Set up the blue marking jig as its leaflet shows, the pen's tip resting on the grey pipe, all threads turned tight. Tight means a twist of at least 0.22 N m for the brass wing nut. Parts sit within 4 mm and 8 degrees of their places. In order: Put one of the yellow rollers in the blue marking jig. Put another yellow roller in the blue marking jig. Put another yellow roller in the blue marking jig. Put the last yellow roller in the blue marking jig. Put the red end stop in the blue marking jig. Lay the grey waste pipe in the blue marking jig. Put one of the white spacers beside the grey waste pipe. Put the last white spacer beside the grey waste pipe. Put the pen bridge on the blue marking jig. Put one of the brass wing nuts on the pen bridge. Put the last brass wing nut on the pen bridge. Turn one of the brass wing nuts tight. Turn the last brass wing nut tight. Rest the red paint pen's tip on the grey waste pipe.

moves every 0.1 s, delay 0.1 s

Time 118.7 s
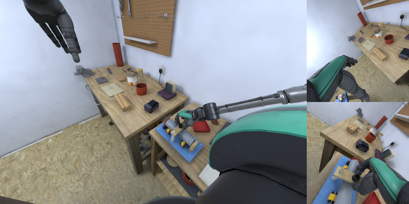C539 R542623346496600500444498583028t515525624i523568626m506568625r490540562l479539556e611519290 L441521335500600499550500413096t515512623i521394624m504394625r487393622l472396602e409520258 E470538

Rr500500502
Rr500500502l500500503
Rr500500502
R500497500t500502500i500498500m500498500r500500502
R502484500500501500500t501503500
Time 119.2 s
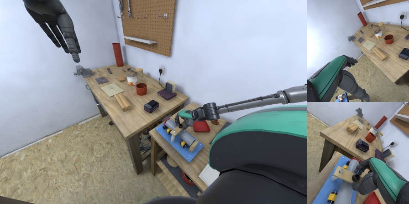C539 R542622346496600500444498583028t515525624i523568626m506568625r490540565l478539559e611519290 L441521335500600499550500413096t515512623i521394624m504394625r487393622l472396602e409520258 E470538

R506472500500503500500t501510498i500494499m500495499r500500499l501500499
R518472499500510500500t500501500i500498500m500499500r500500501l501500500
R529480499500516500500i500501500r500500501
R536490500500519500500r500500501l500500501
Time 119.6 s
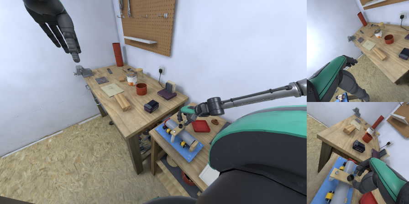C539 R547613346496600501453498588019t515530623i523564625m506565625r490540566l479539559e611509283 L441521335500600499550500413096t515512623i521394624m504394625r487393622l472396602e409520258 E470538

R537497501499519500500
R537502501499519500500
R537504501499520500500e503498487
R536505501500520500500e502499489
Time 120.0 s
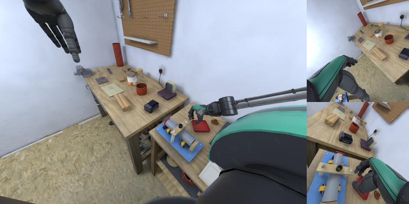C539 R562612346496600501478498598023t515527624i523566625m506566625r490540566l479539560e612507275 L441521335500600499550500413096t515512623i521394624m504394625r487393622l472396602e409520258 E470538

R536505500500519499500e503501490
R536506499499519499500
R536506498499520500500
R535507496500520500500
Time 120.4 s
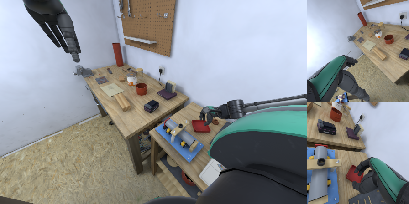C539 R577614346497600501507499600024t515527624i523566625m506566625r490540566l479539560e614507271 L441521335500600499550500413096t515512623i521394624m504394625r487393622l472396602e409520258 E470538

R534506495500519499500
R534506494499519499500
R533506493499519499500
R532506492500520500500
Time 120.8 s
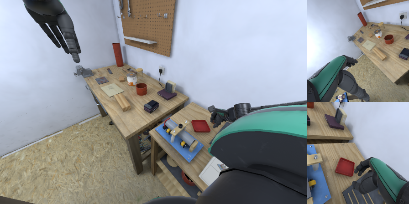C539 R592617344497600501534500594024t515527624i523566625m506566625r490540566l479539560e614508268 L441521335500600499550500413096t515512623i521394624m504394625r487393622l472396602e409520258 E470538

R532506490500520500500
R532506488499519500500
R532506487499519499500
R531506486499520499500
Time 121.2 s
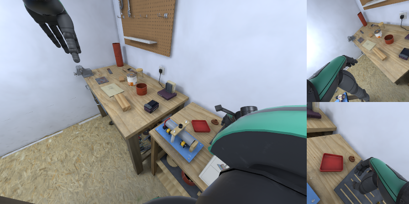C539 R605620340498600501559500581024t515527624i523566625m506566625r490540566l479539560e615509266 L441521335500600499550500413096t515512623i521394624m504394625r487393622l472396602e409520258 E470538

R530506485499519500500
R530506484500519500500
R530506482500519499500
R529507480499520499500
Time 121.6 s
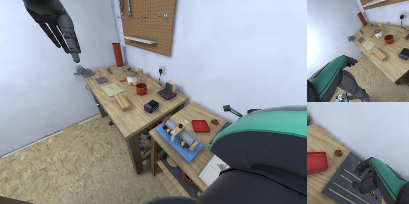C539 R617622335498600501577501564024t515527624i523566625m506566625r490540566l479539560e615509265 L441521335500600499550500413096t515512623i521394624m504394625r487393622l472396602e409520258 E470538

R528506480499520500500
R527506479499519500500
R528506477499519499500
R527507476499519500500
